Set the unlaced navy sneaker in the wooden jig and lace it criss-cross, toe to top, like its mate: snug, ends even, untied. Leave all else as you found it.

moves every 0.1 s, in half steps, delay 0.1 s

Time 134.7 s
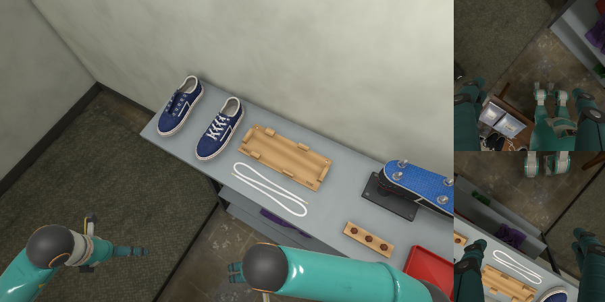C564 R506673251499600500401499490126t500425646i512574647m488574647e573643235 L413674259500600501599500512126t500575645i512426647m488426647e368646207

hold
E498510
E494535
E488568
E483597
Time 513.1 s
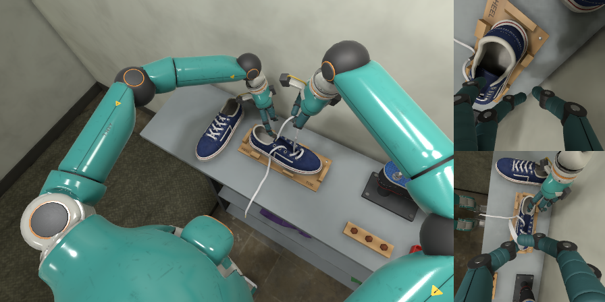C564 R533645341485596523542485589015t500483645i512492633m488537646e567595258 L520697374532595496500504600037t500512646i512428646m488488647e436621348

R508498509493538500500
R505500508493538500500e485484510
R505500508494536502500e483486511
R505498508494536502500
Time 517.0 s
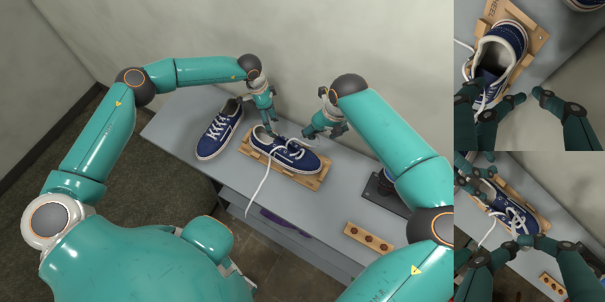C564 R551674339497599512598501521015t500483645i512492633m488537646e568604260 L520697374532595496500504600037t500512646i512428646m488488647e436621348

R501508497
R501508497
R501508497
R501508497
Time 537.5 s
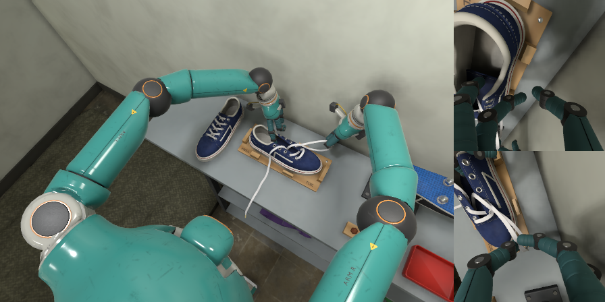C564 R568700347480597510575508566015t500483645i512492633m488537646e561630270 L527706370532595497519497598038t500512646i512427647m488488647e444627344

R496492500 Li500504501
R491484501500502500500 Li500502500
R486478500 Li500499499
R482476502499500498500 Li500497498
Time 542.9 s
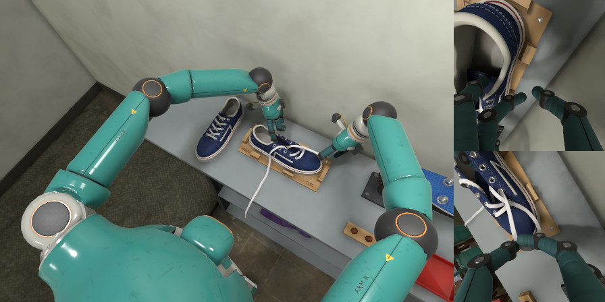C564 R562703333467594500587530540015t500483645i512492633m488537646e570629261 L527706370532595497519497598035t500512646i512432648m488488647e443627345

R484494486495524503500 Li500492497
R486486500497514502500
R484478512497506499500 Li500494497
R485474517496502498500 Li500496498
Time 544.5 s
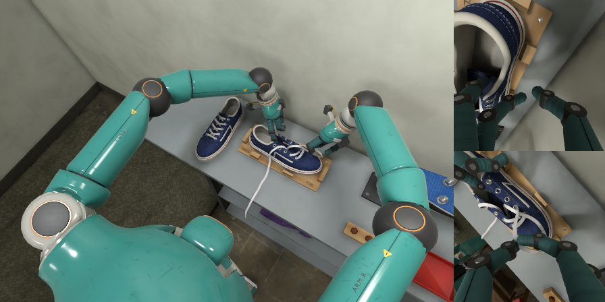C564 R554696338470595498592529527015t500483645i512492633m488537646e565625266 L527706370532595497519497598036t500512646i512430647m488488647e443627345

hold
hold
Li500501500
R502500499500498500500 Li500505502
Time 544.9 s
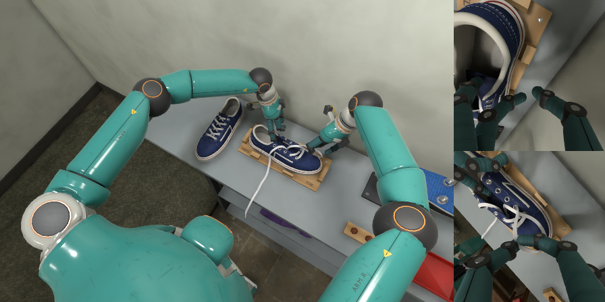C564 R554696338470595498592529527015t500483645i512492633m488537646e565625266 L527706370532595497519497598039t500512646i512424645m488488647e443627345

R508502497501496502500 Li500509503
R516506492504492502500
R524510489507490503500 Li500508503
R529514489507486503500
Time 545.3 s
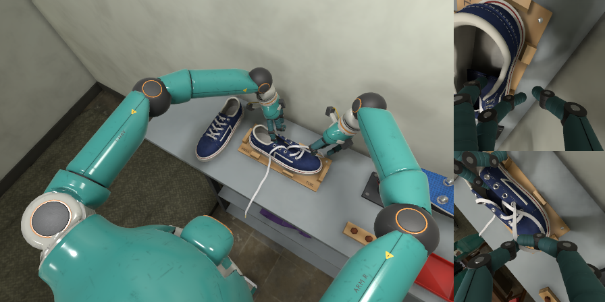C564 R557697336469595498590530532015t500483645i512492633m488537646e567626265 L527706370532595497519497598036t500512646i512431648m488488647e443627345

R528518492507486503500 Li500501501
R526520496506486501500 Li500496499
R520518502506488501500 Li500493497
R510512505504492500500 Li500492497
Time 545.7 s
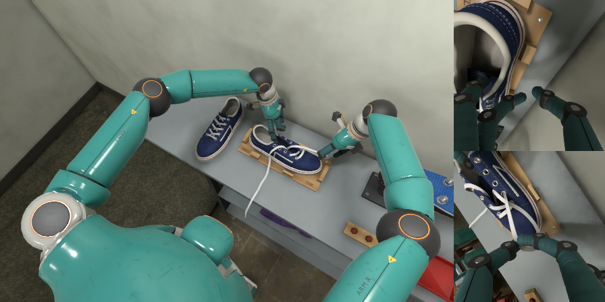C564 R562701335468595499585529543015t500483645i512492633m488537646e567630264 L527706370532595497519497598036t500512646i512429648m488488647e443627345

R495496508 Li500493497
R481482512498500497500e486482516 Li500494498
R476476515494500494500 Li500498499
R478478514494500494500 Li500502501
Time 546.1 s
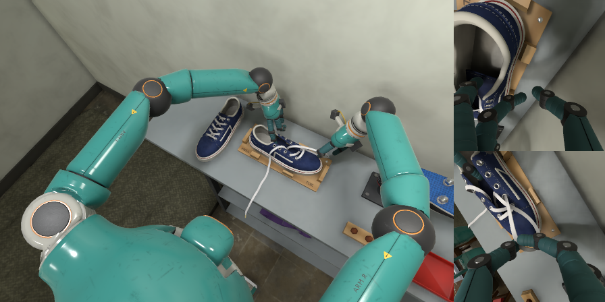C564 R560699337469595498585528544015t500483645i512492633m488537646e566629266 L527706370532595497519496598040t500512646i512423645m488488647e443627345

R481486512494500494500 L500502500i500504501
R488490510497500495500 Li500506502
Li500508503
Li500508503
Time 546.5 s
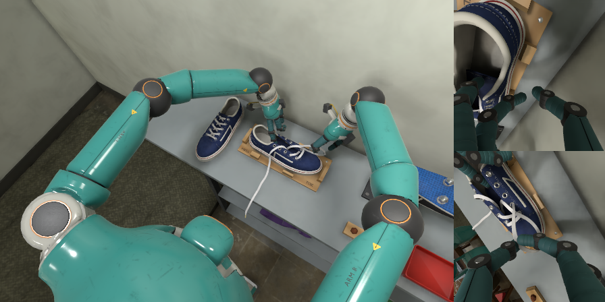C564 R557696339473596495586526543015t500483645i512492633m488537646e561626270 L527706370532595497519497598038t500512646i512427646m488488647e444627344

Li500508503
Li500505502
Li500501500
Li500496498
Li500494498
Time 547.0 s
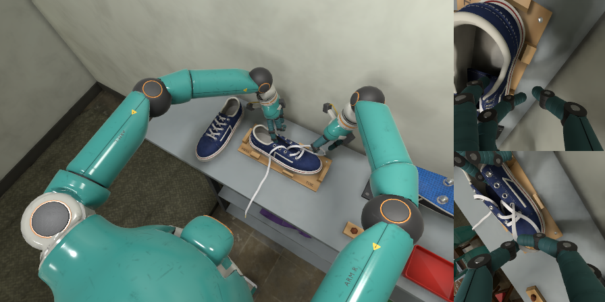C564 R557696339473596495586526543015t500483645i512492633m488537646e561626270 L527706370532595497519497598035t500512646i512432648m488488647e444627344

Li500492497
Li500492497
Li500494497
Li500499500
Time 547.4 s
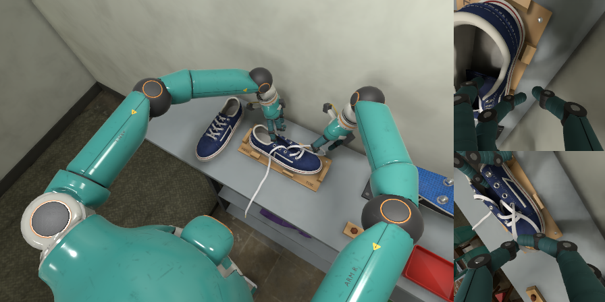C564 R557696339473596495586526543015t500483645i512492633m488537646e561626270 L527706370532595497519497598039t500512646i512423645m488488647e444627344

Li500504502
R502500499 Li500506502
R507502500501496502500 Li500508503
R516504499504492502500 Li500509503
R526508500506488501500 Li500508503
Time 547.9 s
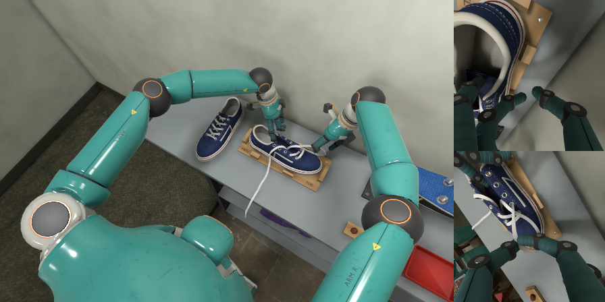C564 R558696339472596496585527545015t500483645i512492633m488537646e561627270 L527706370532595497519497598037t500512646i512428647m488488647e444627344

R534510502509486499500 Li500505502
R532512506511486498500 Li500501500
R531512508513486494500 Li500496498
R529514512516484492500 Li500493497
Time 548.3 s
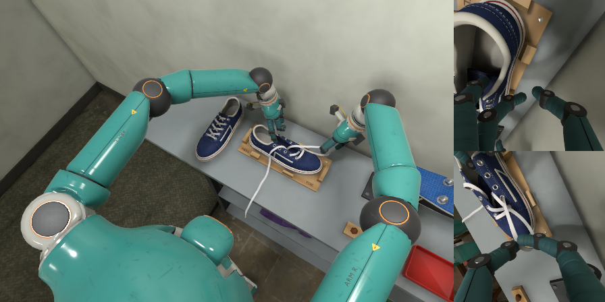C564 R564698340473596499581524553015t500483645i512492633m488537646e561629270 L527706370532595497519497598035t500512646i512432648m488488647e444627344

R524512515516486492500 Li500491497
R511508517516490492500 Li500492497
R496498517513492494500
R482486509503496498500 Li500501500
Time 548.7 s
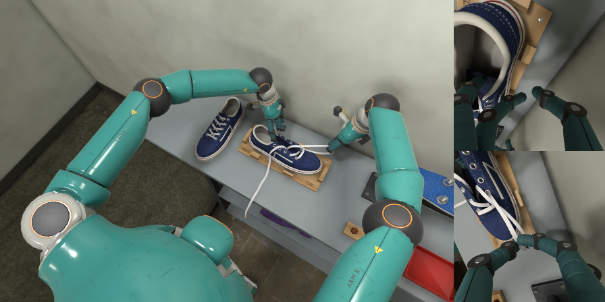C564 R569701343478597507576512563015t500483645i512492633m488537646e563630268 L527706370532595497519497598039t500512646i512424645m488488647e444627344

R476478503494502502500 Li500505502
R476476499489504502500 Li500506503
R475480497489502502500 Li500507503
R477486498493502500500 Li500507503
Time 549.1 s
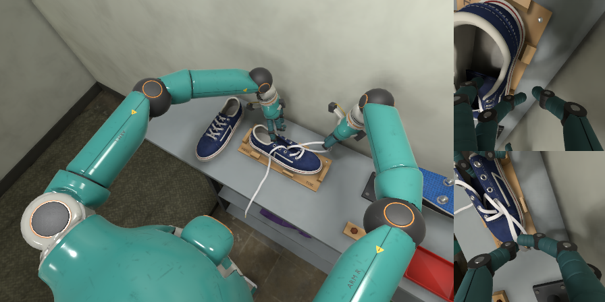C564 R565697344478598505576513563015t500483645i512492633m488537646e562627269 L527706370532595497519497598038t500512646i512425646m488488647e444627344

R483494496496500498500 Li500507502
hold
R499498498499500498500 Li500501500
Li500496498
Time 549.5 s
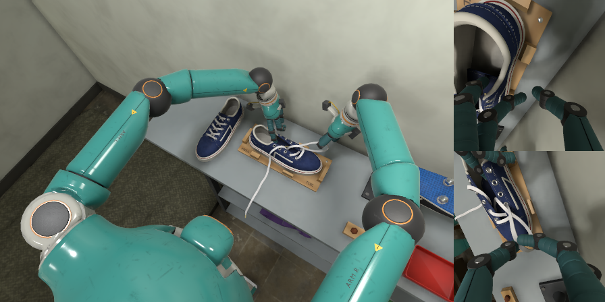C564 R561695343479598502576515563015t500483645i512492633m488537646e562626270 L527706370532595497519497598035t500512646i512432648m488488647e444627344

Li500493497
Li500491497
Li500493497
Li500496499
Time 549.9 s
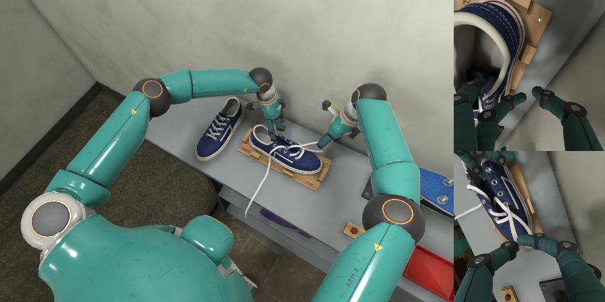C564 R561695343480598502577515562015t500483645i512492633m488537646e562626270 L527706370532595497519497598038t500512646i512426646m488488647e444627344

Li500502501
Li500506503
Li500508503
Li500509503
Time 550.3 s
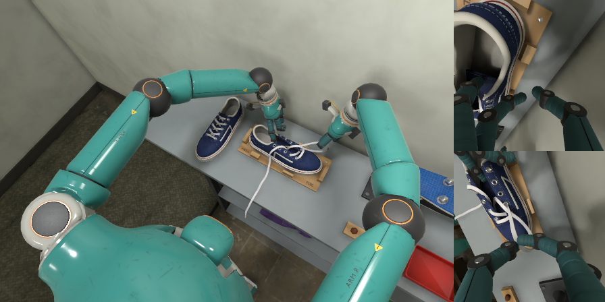C564 R561695343480598502577515562015t500483645i512492633m488537646e562626270 L527706370532595497519497598038t500512646i512427647m488488647e444627344

hold
hold
Li500501500
R498500501 Li500496499
R495500503 Li500493498
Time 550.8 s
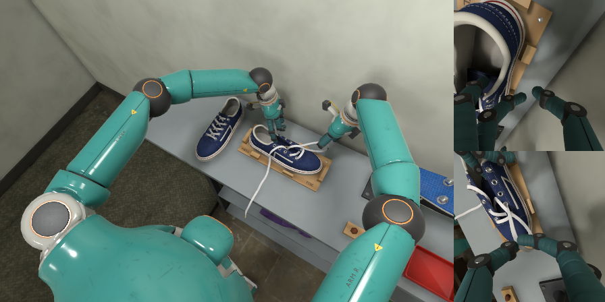C564 R561695343480598502577515563015t500483645i512492633m488537646e562626270 L527706370532595497519497598035t500512646i512432648m488488647e444627344

R490502506498500501500 Li500491497
R484504508493502500500 Li500492497
R479506508488502500500 Li500496498
R483504506488502500500 Li500502500
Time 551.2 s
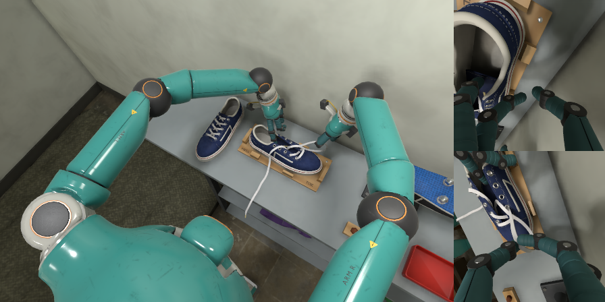C564 R558695344479598499577517561015t500483645i512492633m488537646e556627274 L527706370532595497519497598039t500512646i512423645m488488647e444627344

R488502503490504499500 Li500504501
R494502502493502500500 Li500507503
Li500508503
Li500508503
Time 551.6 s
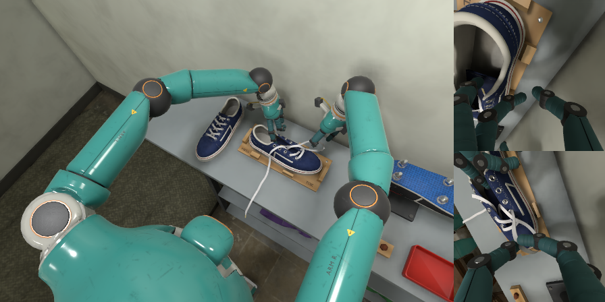C564 R556696345479597493578521559015t500483645i512492633m488537646e549629278 L527706370532595497519497598038t500512646i512426646m488488647e444627344

Li500507502
Li500504501
Li500499500
Li500495499
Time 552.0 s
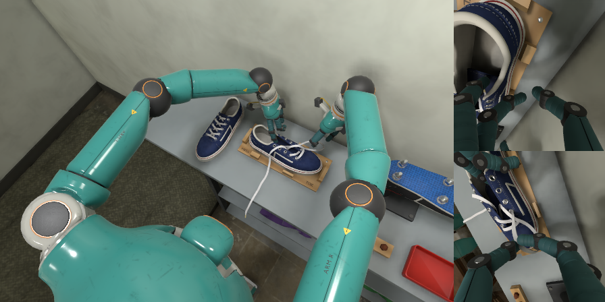C564 R556696345479597493578521559015t500483645i512492633m488537646e549629278 L527706370532595497519497598035t500512646i512432648m488488647e444627344

Li500493498
Li500492497
hold
Li500496498
Li500499499
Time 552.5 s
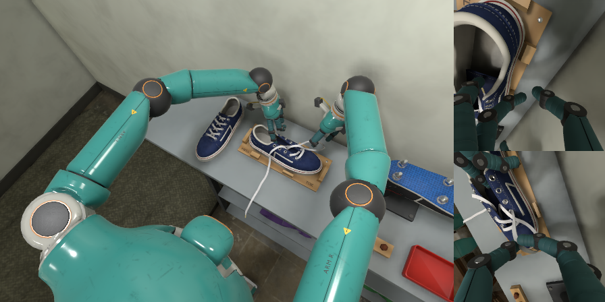C564 R556696345479597493578521559015t500483645i512492633m488537646e549629278 L527706370532595497519497598039t500512646i512424646m488488647e444627344

Li500503501
R500500500503500501500 L500498500
R502500499508498497500 L501492502i500504502
R503502498514496496500e556476465 L502482503i500506502
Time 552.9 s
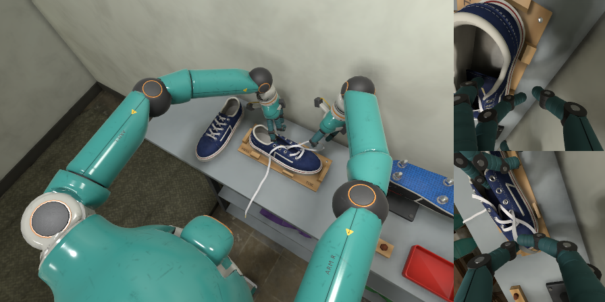C564 R556696345480598495578519560015t500483645i512492633m488537646e553628276 L527706371532595497519497598038t500512646i512426646m488488647e444627344

R504504495523492495500 L503470505i500503501
R503504493530490495500 L504462502500502500500i500501500
R503502493533488496500 L506460498502508499500
R501502494530490495500 L512466492506514498500i500499500
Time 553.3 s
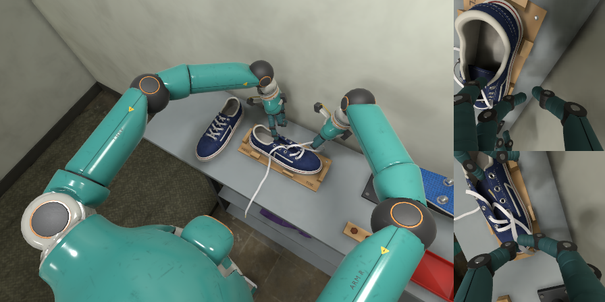C564 R557697345484598514574503568015t500483645i512492633m488537646e567623264 L528698371532595497522496598037t500512646i512429647m488488647e443623345

R500504496523492495500 L519478485510524496500i500499500
R499502498515494498500 L525484479511530495500
R500502500507498500500 L525488477513534494500
R502500499503500501500 L527488476513536494500
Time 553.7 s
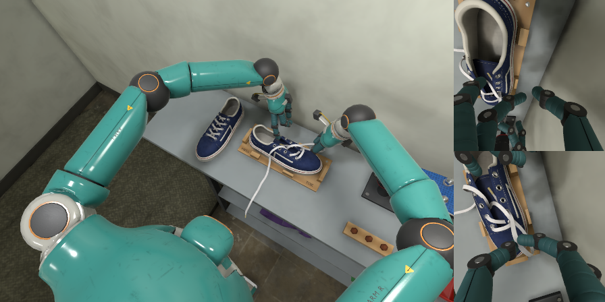C564 R557697344486596525571492570015t500483645i512492633m488537646e573622259 L533694367534594498541487590037t500512646i512428647m488488647e445621344

L527490476513536494500
R500500500 L528488477513534494500
L527488476515534493500
L525490477513532494500
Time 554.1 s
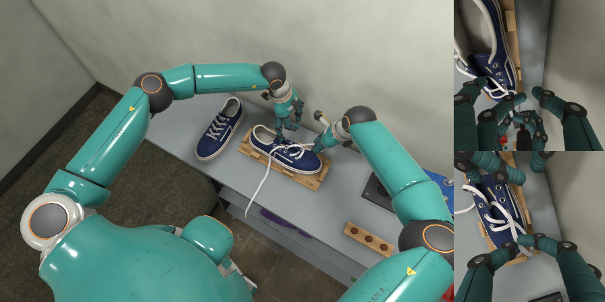C564 R557697344485596525571492570015t500483645i512492633m488537646e573622258 L539691362538593498562476575037t500512646i512428647m488488647e447620343

L520492483510526496500
L514494489508518497500
L507498496503510498500
L502500499
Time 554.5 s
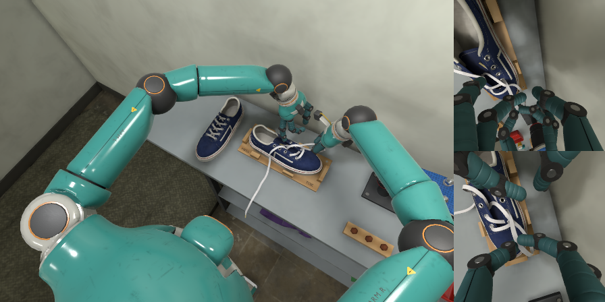C564 R557697344485596525571492570015t500483645i512492633m488537646e573622258 L542690359539592498572471563037t500512646i512428647m488488647e449621342

hold
L500500500
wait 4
L502512499502498499500
L503522498503498498500
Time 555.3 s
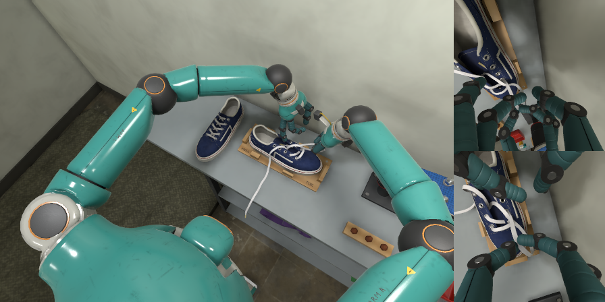C564 R557697344485596525571492570015t500483645i512492633m488537646e573622258 L542690359540592497572471563037t500512646i512428647m488488647e449621342

L503530498503498498500
L503530501503498498500
L500528500
L500522500
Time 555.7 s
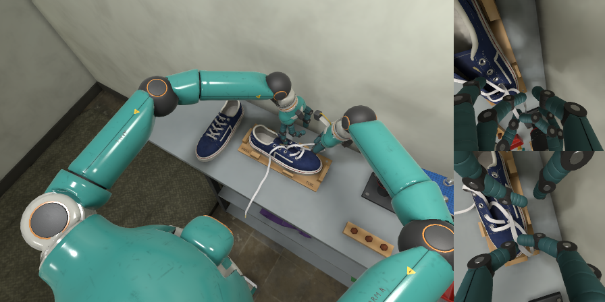C564 R557697344485596525571493570015t500483645i512492633m488537646e573622258 L543697359541591500570468564037t500512646i512427647m488488647e449624342

R497502502 L501520502i500501500
R495506503501500497500 L501516502
R490510504500498496500 L497510502
R489510505 L492504505502500499500
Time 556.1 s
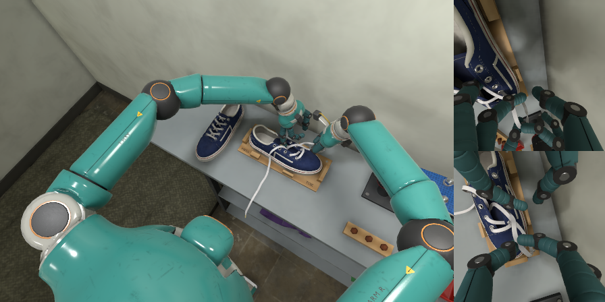C564 R557698345486596525571492570015t500483645i512492633m488537646e572622259 L543700359541591500570468564037t500512646i512427646m488488647e450626342

R489510505498500497500 L487502509
R490510504 L483500511
R489510505500500496500 L483500511
R489510505 L483500511502500499500
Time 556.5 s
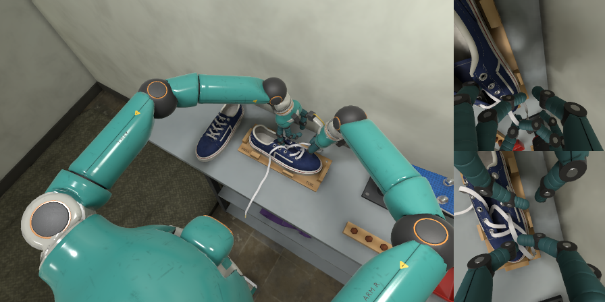C564 R554700346488596524570491571015t500483645i512492633m488537646e570623261 L540701361541591501570468563037t500512646i512428647m488488647e446626343

R487510506500500496500 L485500510
R489510505 L483498511
R489508505499500498500e490496511 L485498510
R492506503499500498500 L487496509
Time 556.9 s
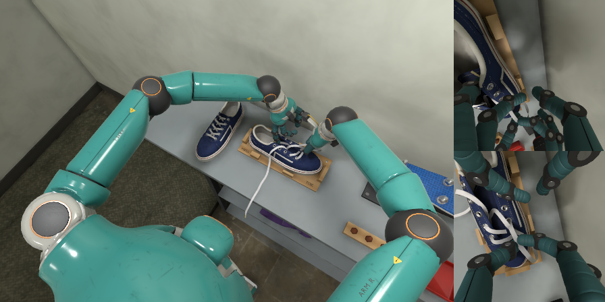C564 R552702347491597524570489571015t500483645i512492633m488537646e568623264 L536700363542591501570467563037t500512646i512428647m488488647e443625345

L490488506
L497480502
L499474498
L498470497
